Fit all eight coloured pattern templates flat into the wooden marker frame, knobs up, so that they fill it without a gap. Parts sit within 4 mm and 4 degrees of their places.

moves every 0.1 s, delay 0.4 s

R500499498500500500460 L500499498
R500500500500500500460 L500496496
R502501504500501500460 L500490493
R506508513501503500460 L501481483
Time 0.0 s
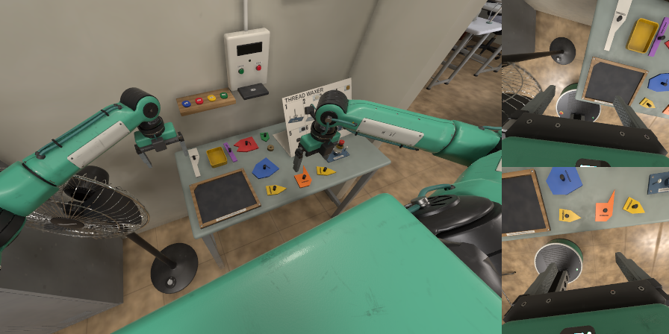C552 R549633352500600499590500544110e634579313 L427632357500600500590500544110e378584279

R510516524501505500464 L503472469
R515525536500506500500 L504465453
R519531545501508500500 L506459440e470477477
R520533545501508500500 L507457432e466458475
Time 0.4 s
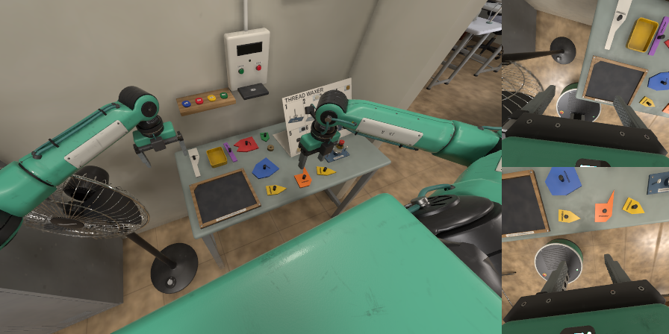C553 R550633353500600499590500543060e634579313 L427629355500600500590500544110e378583278

R518532539501507500500 L507456429e469456474
R513527528501505500500 L507459434e474457475
R507519516501503500500 L505464446e484466482
R502511506 L503472463e490479488
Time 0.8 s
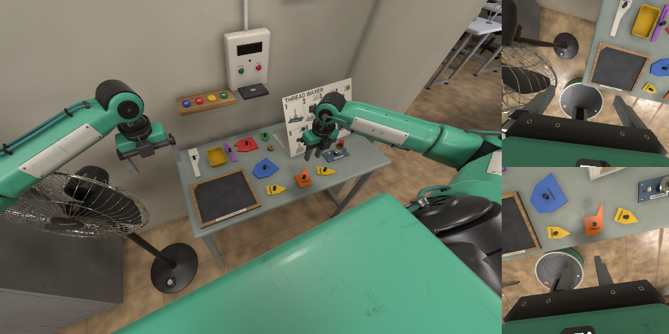C553 R557645370500600499594500533034e632584314 L430614335500600501590500544110e368579271

R501503502 L502480479
R500500500 L501489490
L500495496
hold
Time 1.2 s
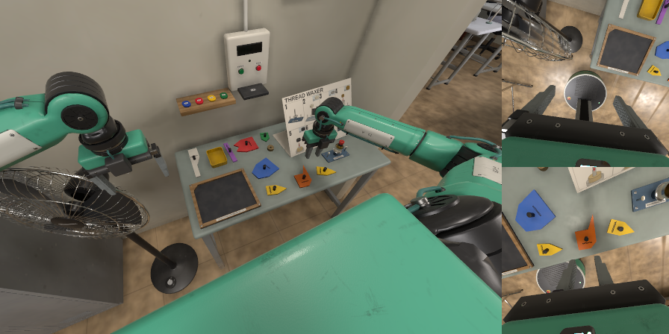C552 R561656380499600499596501527034e628591316 L432599311500600501590500544110e357561261

L499499498
hold
hold
hold
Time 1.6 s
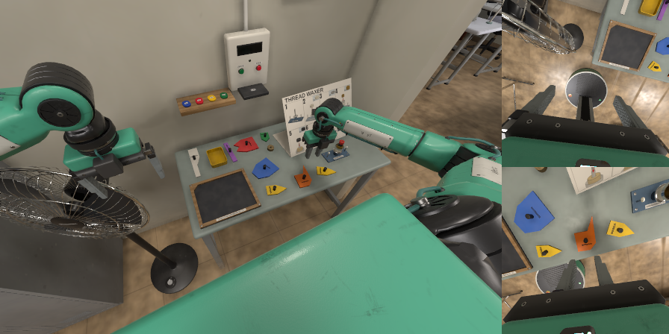C552 R562656381500600499596501527034e628591315 L433595308500600500590500544110e356558260

R499498497 L500499497
hold
hold
L499499498
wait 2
R500502499e498506501 L500503499e500504500
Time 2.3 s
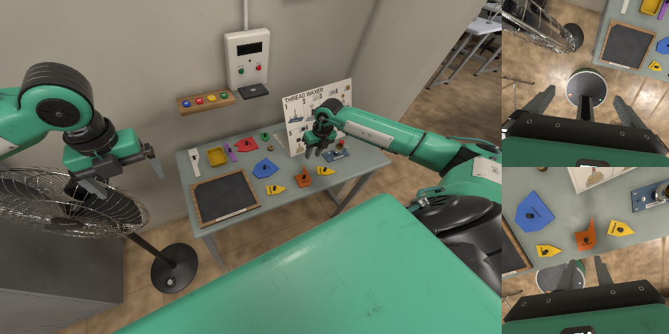C552 R561656380500600500596500527034e628591315 L433595308500600500590500544110e356558259

R500508498e498512501 L500509498e500511500
R500516498e498519501 L499517498e500518500
R499522499e498523501 L499523499e500522500
R499525499e498525501 L499525499e500524500
R499524499e498525501 L500524499e500524500
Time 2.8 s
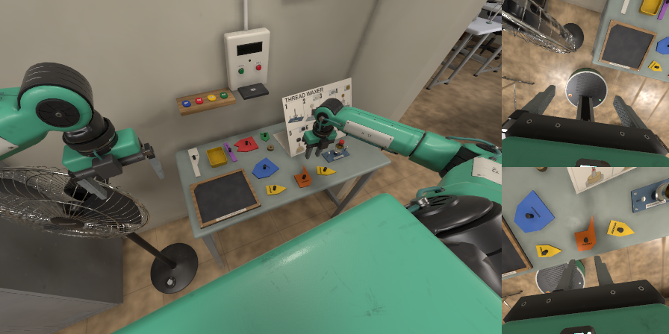C552 R562656381500600500596500527034e628590315 L433595308500600500590500544110e356557259

R500520498e498524501 L500521498e500522500
R500519498e499523501 L500520498e500522500
R500520498e498524501 L499521498e500523500
R499521499e498524501 L499521499e500523500
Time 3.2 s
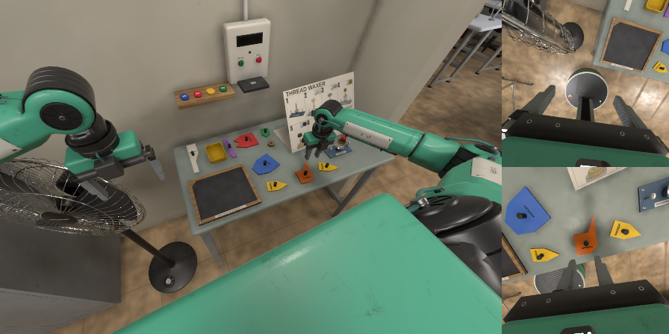C552 R561658380500600500596500527034e628590315 L433596308500600500590500544110e356557259

R499519499e498523501 L500519499e500521500
R500518499e499522501 L500518499e500520501
R500519499e499523501 L500520498e500522500
R500520499e499524501 L499520498e500522500
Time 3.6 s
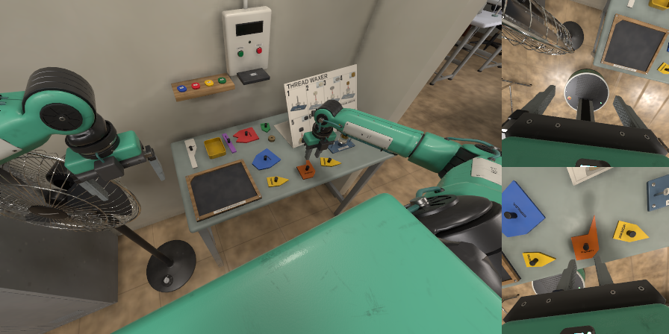C552 R561658380500600500596500527034e628590315 L433596308500600500590500544110e356558259

R499516499e499523501 L499517499e500520500
R500509499e499515501 L499510499e500513501
R500502499 L500503498
hold
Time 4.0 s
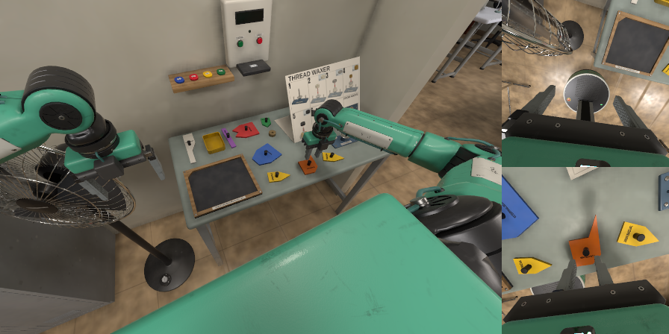C552 R561657380500600500596501527034e628591316 L433596308500600500590500544110e356558259

hold
hold
hold
R500504501501501499500
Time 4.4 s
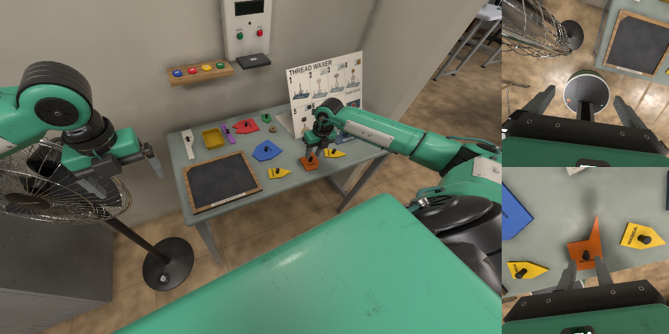C552 R561656380500600500596500527034e628591315 L433594308500600500590500544110e356558259

R500510502
R499514502
R499515501
R500512500
R500508499500500500466
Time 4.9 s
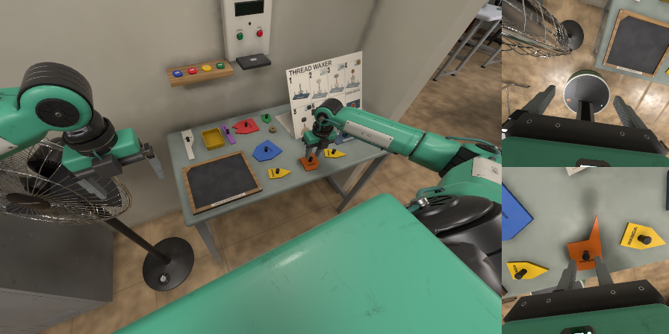C552 R562657381500600500596500527034e627592316 L433595308500600500590500544110e356558259

R500504499
hold
hold
R500499499
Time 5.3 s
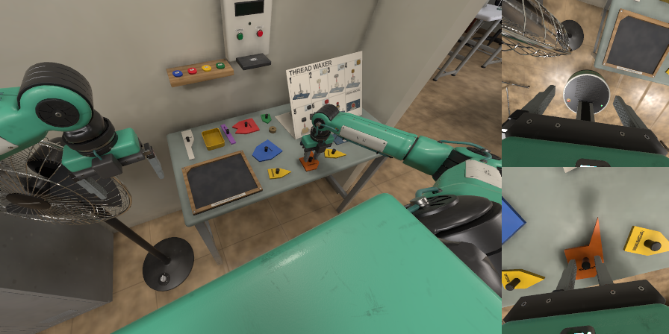C552 R561663382501600500596499527034e626594316 L433595308500600500590500544110e356558259

R500494499
R499487499
R499477498
R497470498500502500500
R491468497500507500500
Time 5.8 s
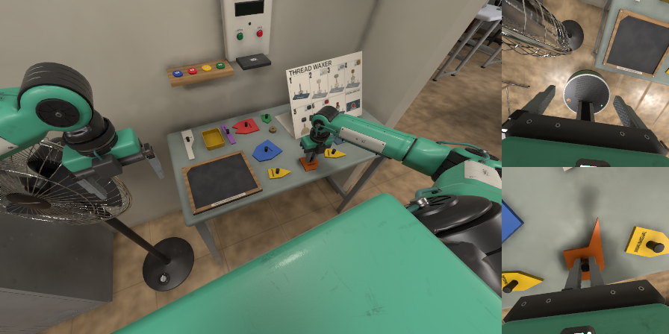C552 R561664382500600500596500527015e626595316 L433595308500600500590500544110e356558259

R480471496500514501500
R465479493500525501500
R451487491500536500500e468532517
R440494490500544500500e455542519
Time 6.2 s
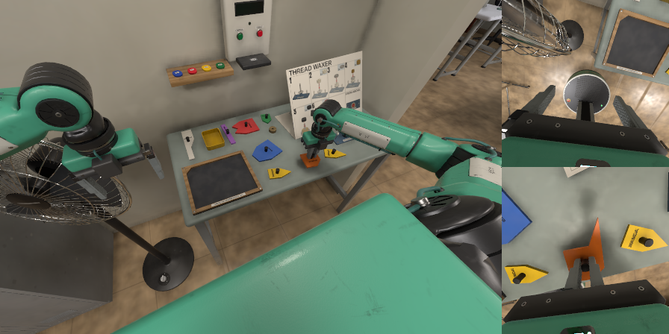C552 R561656382501600500597499526015e627592316 L433595308500600500590500544110e356558259

R434498489500548501500e449540520
R432499488500551501500e449526524
R432500488500551501500e451512527
R432499489500551501500e451503528
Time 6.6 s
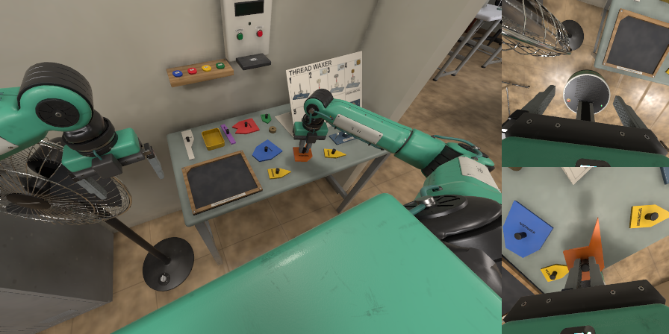C552 R548647380500600500600500491015e620597321 L433594308500600500590500544110e356558259

R432499488500551501500e449500527
R432499488500551501500e446500524
R432499488501551501500e444499521
R432499488501551501500e442498518
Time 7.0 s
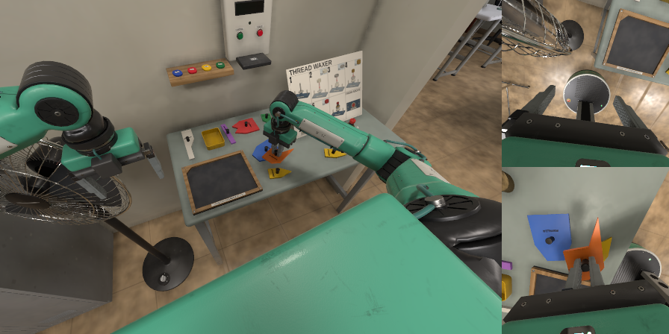C552 R520647375500600500570500428015e600608330 L433594307500600500590500544110e356557259

R433499488500551501500e438500513
R433499488500551501500e438498509
R434499488500550501500e436500503
R439500490501547501500
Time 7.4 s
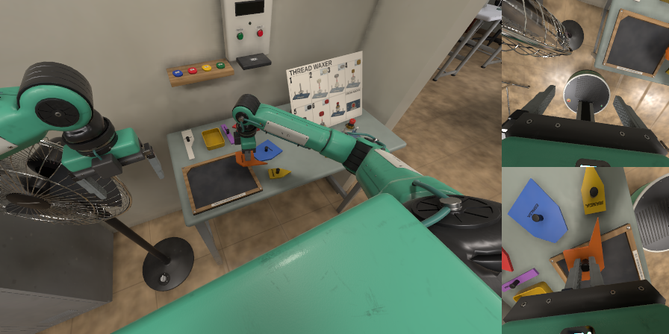C552 R492647371501600500504500400015e578609341 L433594307500600500590500544110e357558259

R446504491501542501500
R460508493501531501500 L501499499
R474513495500520501500
R489516498500510501500
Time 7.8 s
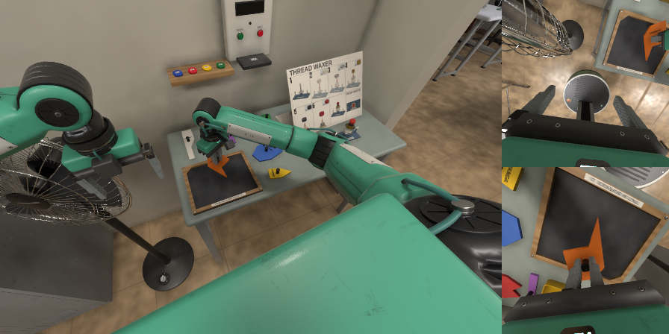C552 R464647366501600500436500423015e553608345 L433594307500600500590500544110e357557259

R498517499500504500500
R501513499
R501509499
R501504500
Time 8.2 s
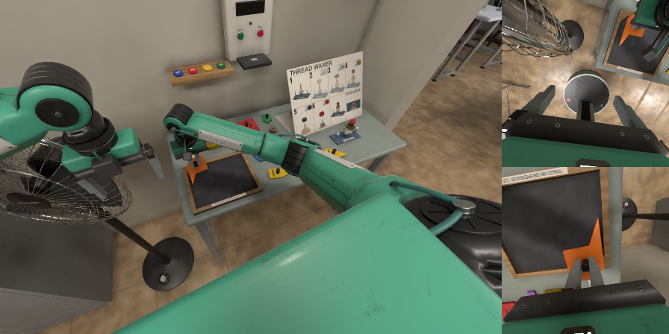C552 R446651364501600500408501460015e535611341 L433595307500600500590500544110e357558259

hold
hold
hold
hold
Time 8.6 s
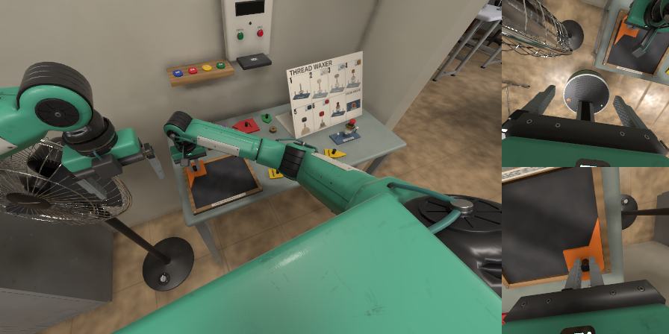C552 R445657363501600500407501463015e534613339 L433594307500600500590500544110e357558259

hold
R501499500
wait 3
R501499499
R502500498
R502501497
R501502496499500501500
R501502495
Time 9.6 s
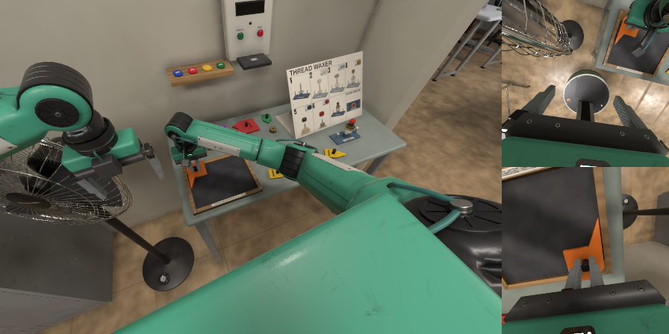C552 R445657364501600500407501463015e534613339 L433594307500600500590500544110e357558259

R501501496499499500500
R501501497
R501502498
R501503499
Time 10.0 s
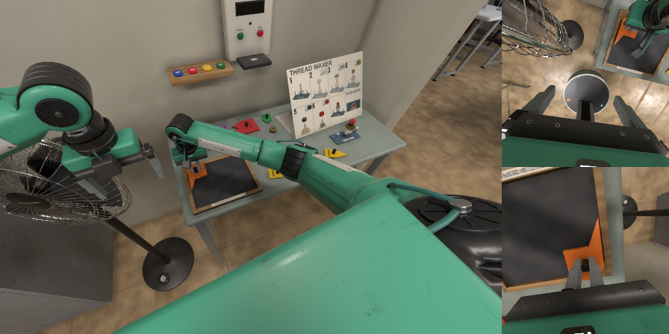C552 R445658363500600499407500463015e535614339 L433594307500600500590500544110e357558259

R501504499
R500504499
R499503500
R499501500
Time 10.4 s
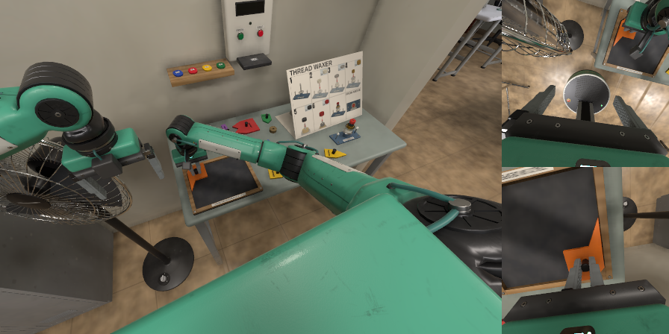C552 R445659362500600499407500463015e535614338 L433594307500600500590500544110e357558259

R498500500
R499501500
R500501500
R500501500
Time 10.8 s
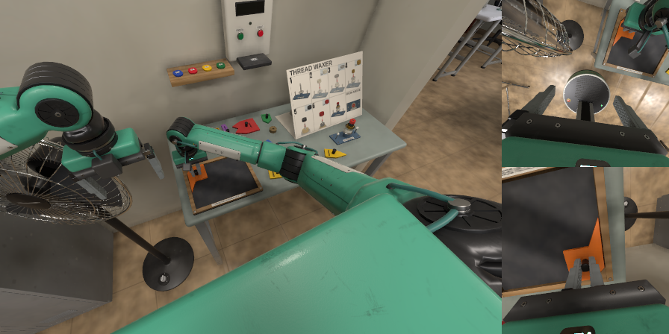C552 R445661362500600499407500463015e535615338 L433594307500600500590500544110e357558259

hold
hold
R500499500500500500520
hold
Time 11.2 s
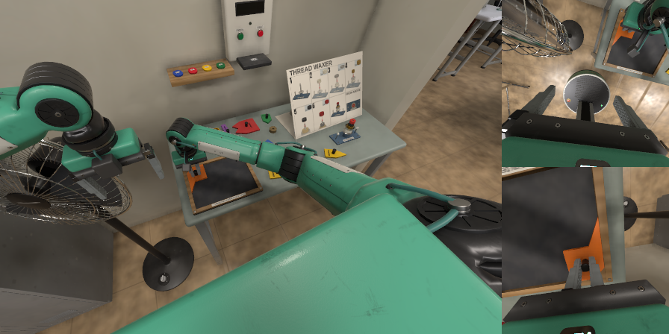C552 R444662362500600499407500463015e534615338 L433594307500600500590500544110e357558259

hold
hold
hold
R502496499
R502492499
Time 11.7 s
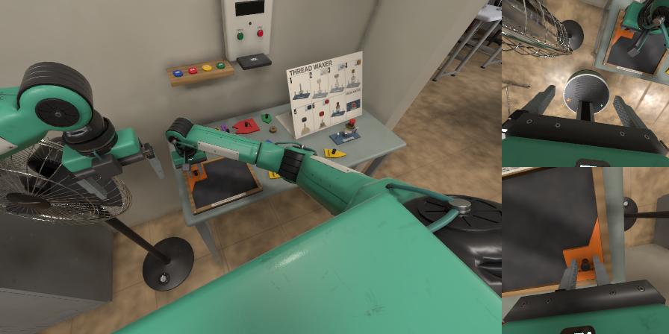C552 R444662362501600498407500463035e534615338 L433595307500600500590500544110e357558259

R502486500
R504482501500497500500
R514480506501491500500
R525481511501484501500
R540486518500476500500e535492511
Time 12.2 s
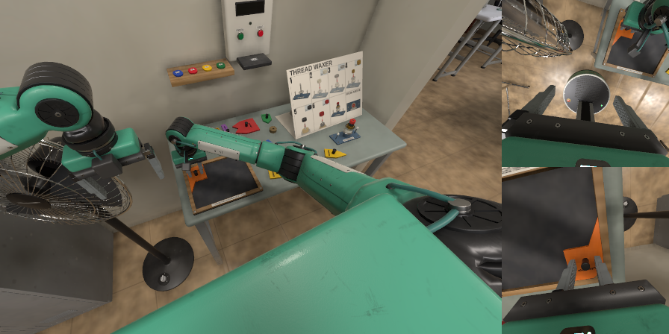C552 R445661362501600499407500463035e534614338 L433594307500600500590500544110e357558259

R552492523500468500500e544490511
R560496528500462500500e552487510
R563498529500460500500
R563499529500459500500
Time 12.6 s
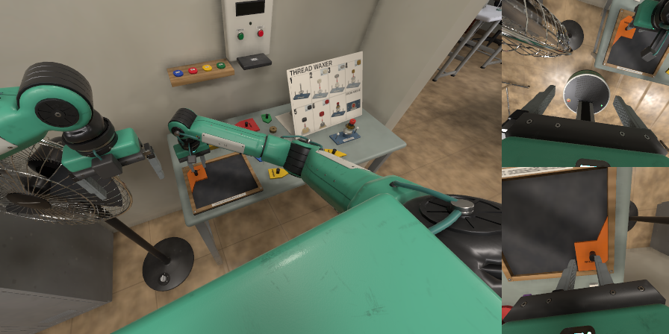C552 R450653365500600500413500451035e540611342 L433595307500600500590500544110e357558259

R563499529501459500500
R563499529501459500500
R562501529500460500500
R558504527500463500500
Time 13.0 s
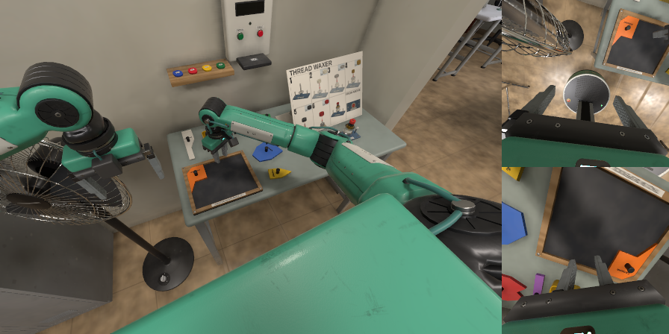C552 R473652376500600500448500415035e560606345 L433595307500600500590500544110e357558259

R551506523500467500500
R538507517500475500500
R524508511501483499500
R512506505501491499500
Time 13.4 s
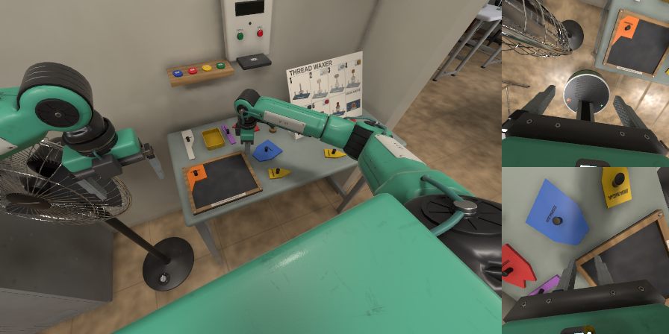C552 R499652388500600500504500400035e582598345 L433595307500600500590500544110e357558259

R504504501
hold
R499500498500500500500
hold
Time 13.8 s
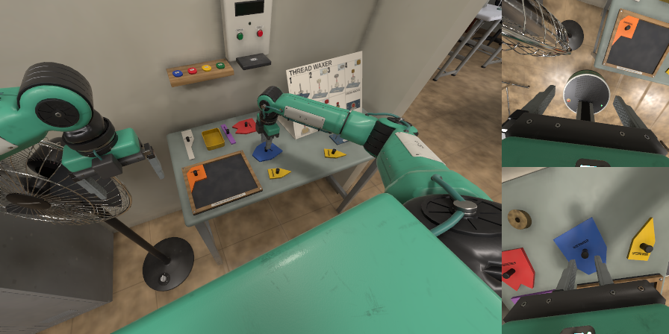C553 R515655396499600500541500409035e592594343 L433594307500600500590500544110e356558259

hold
hold
hold
hold
R499498499
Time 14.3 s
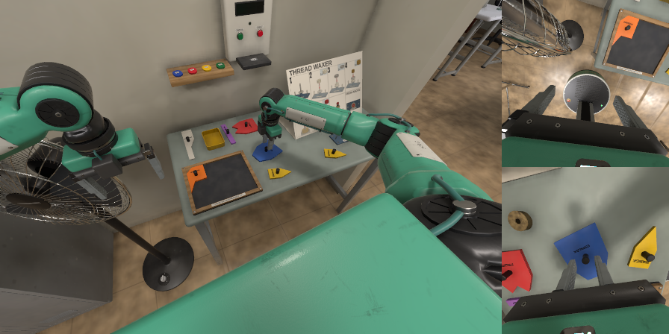C553 R517657397500600500543500410035e593594343 L433595307500600500590500544110e356558259

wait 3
R500504498
R500510498
R499513498
R499513499
R500511499
R501507499500500500466
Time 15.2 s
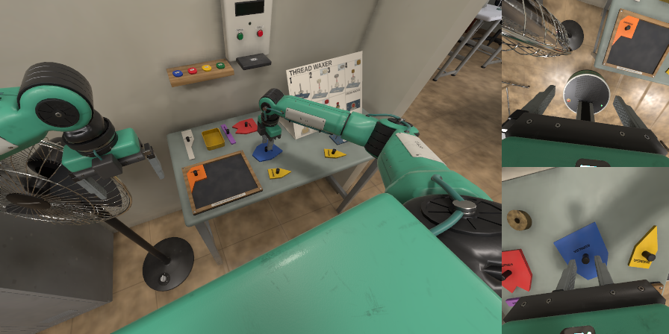C552 R516658396500600500543500410035e593594343 L433595307500600500590500544110e356558259

R500503499
hold
hold
R500498499
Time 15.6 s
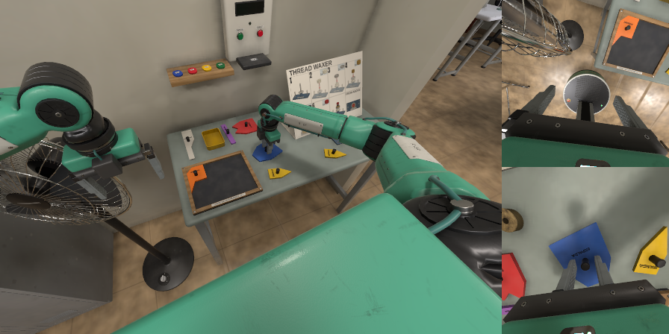C553 R516663396500600500543500410035e592596342 L433595307500600500590500544110e357558259

R500493499
R500486499
R500477498
R499471497500502500500
R493468493500506500500
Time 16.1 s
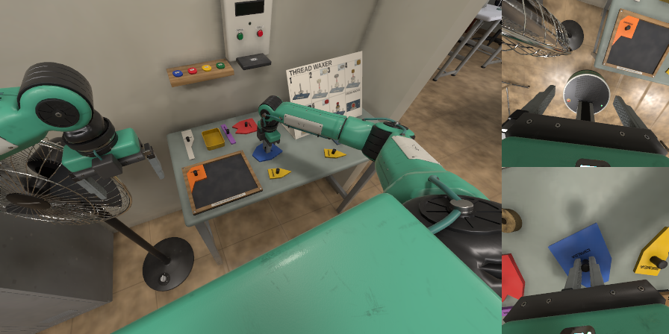C553 R516664396500600500543500410015e592597342 L433595307500600500590500544110e356558259

R486470487500511500500
R476479478499521501500
R467486470499530501500
R459494463499536501500e477518502
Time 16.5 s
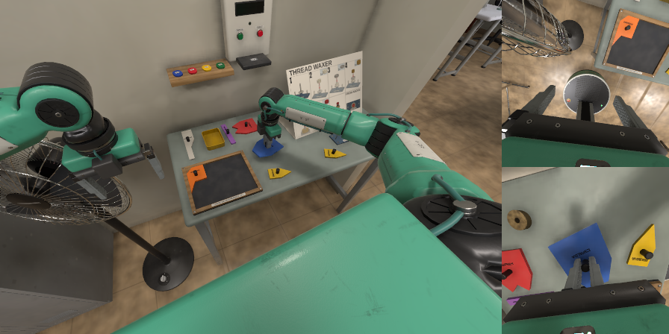C553 R515653395500600500540500408015e593593343 L433594307500600500590500544110e356558259

R455497459499540501500e472522501
R454499457499541501500e469523500
R454498457500542502500e466523499
R454500458500542502500
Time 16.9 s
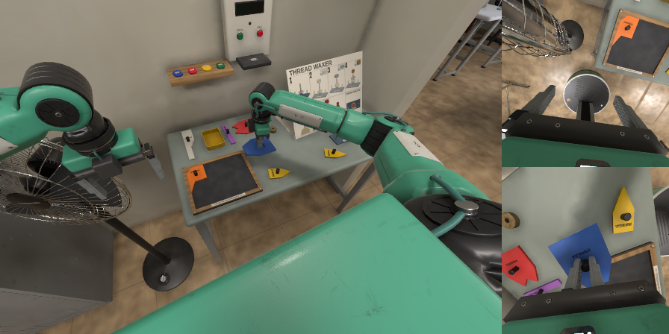C553 R505647386499600500509500400015e590594344 L433595307500600500590500544110e356558259

R454500458500542501500
R455499458500542501500e457519496
R455499459501541501500e458510499
R458501462501538501500e461500503
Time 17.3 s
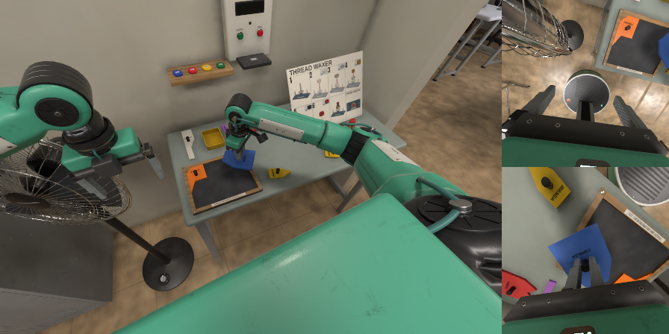C552 R486646369497600501451499413015e578603344 L433594307500600500590500544110e357557259

R463504466501534501500e463503500
R474509475500526501500
R483513483500517501500
R492516492500509501500
